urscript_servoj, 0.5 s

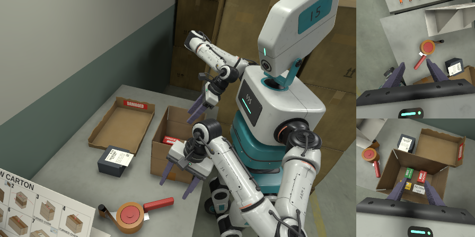R joints 109 26 -86 138 88 -99 -60, 341 -92 295, 45 -7 -89, -17 -99 0, 61. L joints 74 58 -53 119 81 -107 -64, 442 271 280, 24 0 -97, 85 -49 21, 75. Torso joints 399. Base. Camera 533 690 911, -13 -77 -62, -99 9 10
servoj([1.9082, 0.4509, -1.4984, 2.4043, 1.5302, -1.7361, -1.0387]) # right
rq_move(133) # right
servoj([1.2931, 1.0079, -0.9323, 2.0731, 1.4185, -1.8608, -1.1242]) # left
rq_move(106) # left
set_torso([0.399])
set_base([0.000, 0.000, 0.0000])

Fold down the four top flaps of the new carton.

servoj([1.9062, 0.4562, -1.4996, 2.4079, 1.5280, -1.7350, -1.0411]) # right
servoj([1.2936, 0.9980, -0.9363, 2.0668, 1.4144, -1.8621, -1.1223]) # left
set_base([-0.064, 0.004, -0.1304])
